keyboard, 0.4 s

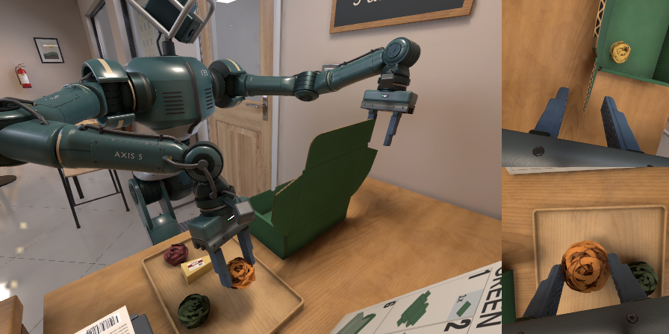R -32 341 321, 23 96 -18, -64 1 -77, 53. L 327 184 591, -17 97 -16, -62 2 78, 41. Base. Camera 1235, -1 40 92, 100 2 0

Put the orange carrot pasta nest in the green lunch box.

R> a9 r17 w83 i1 e5 x4
